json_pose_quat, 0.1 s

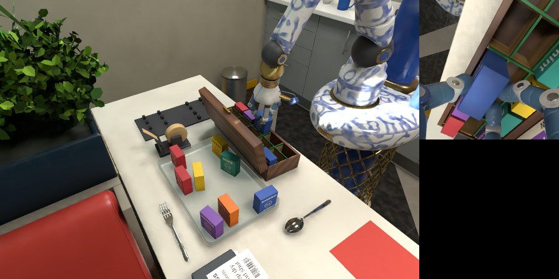R 356 -130 121, -6 -13 -99, 100 -8 -5, 25, tips 0 -28 147, 11 13 142, -11 13 142. Base. Camera 884 426 674, -36 -66 -66, -86 51 -4
{"arm": {"position": [0.356, -0.130, 0.121], "rotation": [0.027, 0.731, 0.678, -0.069], "gripper": 0.025, "thumb": [0.000, -0.028, 0.147], "index": [0.011, 0.013, 0.142], "middle": [-0.011, 0.013, 0.142]}, "base": [0.000, 0.000, 0.000]}

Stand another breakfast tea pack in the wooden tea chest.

{"arm": {"position": [0.356, -0.136, 0.109], "rotation": [0.007, 0.732, 0.680, -0.045], "gripper": 0.011, "thumb": [0.000, -0.017, 0.143], "index": [0.013, 0.007, 0.141], "middle": [-0.013, 0.007, 0.141]}}
